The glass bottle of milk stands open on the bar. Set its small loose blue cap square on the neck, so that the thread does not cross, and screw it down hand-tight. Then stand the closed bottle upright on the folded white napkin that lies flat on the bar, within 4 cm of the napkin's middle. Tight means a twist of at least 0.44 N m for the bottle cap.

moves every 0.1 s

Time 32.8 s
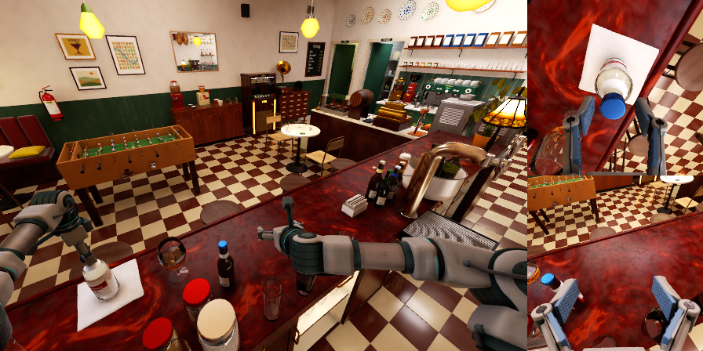C530 R509617369477550584596500526096e598580300 L355646366500600500419500559057e379601289

hold
L502493498
L502485498
L503476497
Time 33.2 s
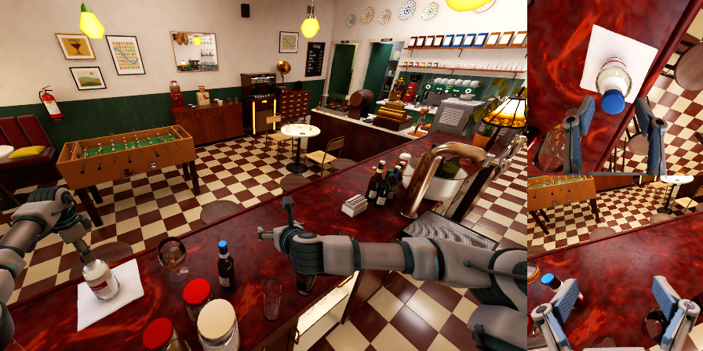C530 R509617369477550584596500526096e598580300 L355642366500600500419500559057e380600290

L504468495
L508463489
L514462479
L516466475
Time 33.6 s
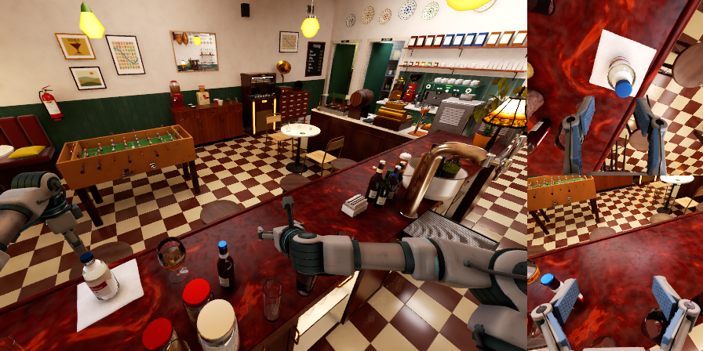C530 R509617369477550584596500526096e598580300 L359627360499600501420499559057e380593285

L514472476
L510482483
L505492493
hold
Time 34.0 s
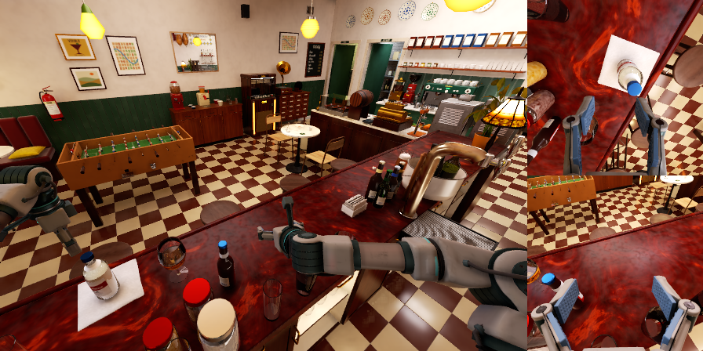C530 R509617369477550584596500526096e598580301 L362621356499600501419499559057e377590280

hold
hold
hold
hold
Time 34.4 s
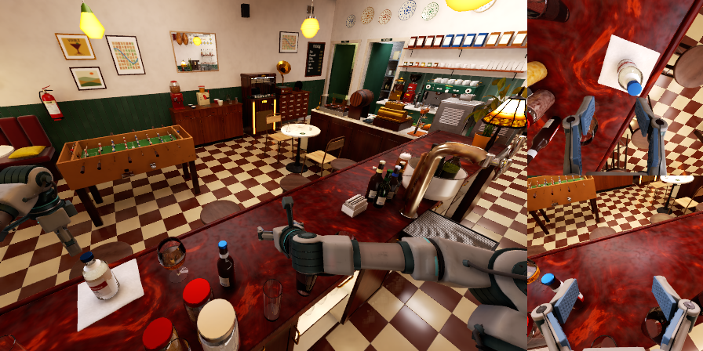C530 R509617369477550584596500526096e598580300 L362621356500600500419500559057e377590280

L501497498
hold
hold
hold
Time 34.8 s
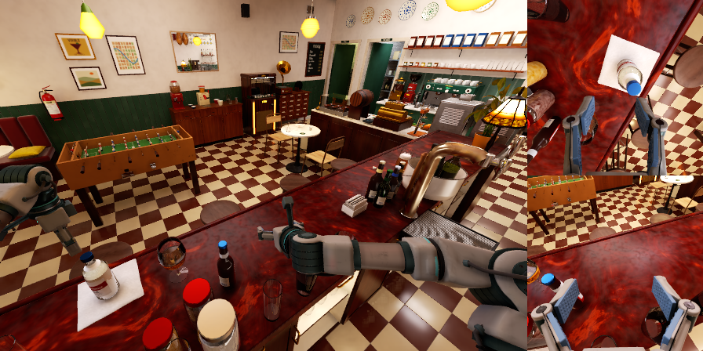C530 R509617369477550584596500526096e598580300 L362621356500600500419500559057e377590280

hold
hold
hold
hold
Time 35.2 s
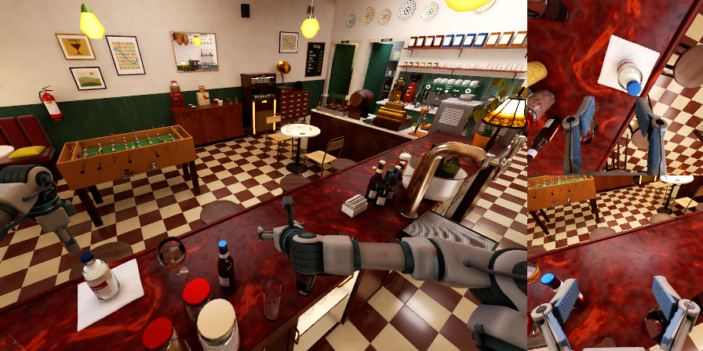C530 R509617369477550584596500526096e598580300 L362621356500600500419500559057e377590280

hold
hold
hold
hold
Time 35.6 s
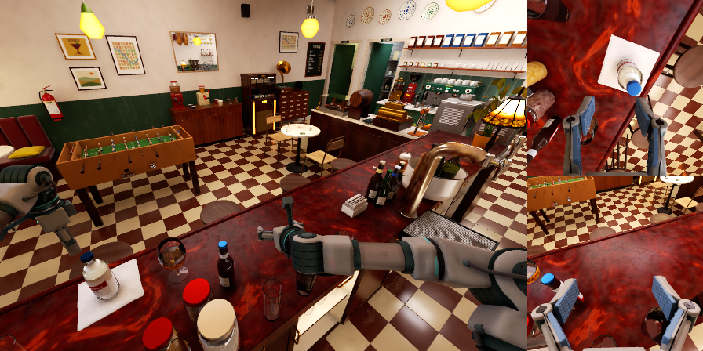C530 R509617369477550584596500526096e598580300 L362621356500600500419500559057e377590280

hold
hold
hold
hold
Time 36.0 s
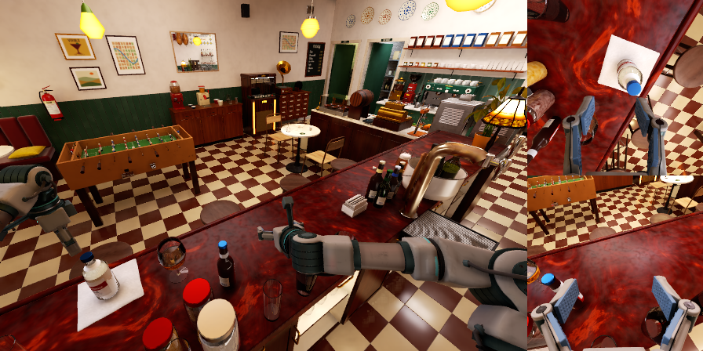C530 R509617369477550584596500526096e598580300 L362621356500600500419500559057e377590280

done
